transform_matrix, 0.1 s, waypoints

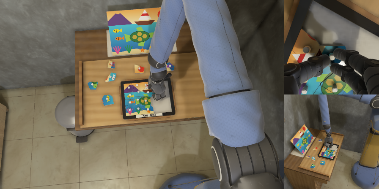R 182 -693 45, 1 0 -100, -35 93 0, 2, tips 0 -14 177, 15 12 179, -15 8 177. Base. Camera 322 -210 1348, -5 -35 -94, -99 14 0
matrix: -0.935 -0.355 0.006 0.182 -0.355 0.935 0.001 -0.693 -0.006 -0.001 -1.000 0.045; gripper: 0.002; thumb: 0.000 -0.014 0.177; index: 0.015 0.012 0.179; middle: -0.015 0.008 0.177
base: 0.000 0.000 0.000

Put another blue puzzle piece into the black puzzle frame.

matrix: -0.932 -0.363 0.005 0.183 -0.363 0.932 0.002 -0.692 -0.005 0.000 -1.000 0.045; gripper: 0.000; thumb: 0.000 -0.011 0.176; index: 0.015 0.008 0.178
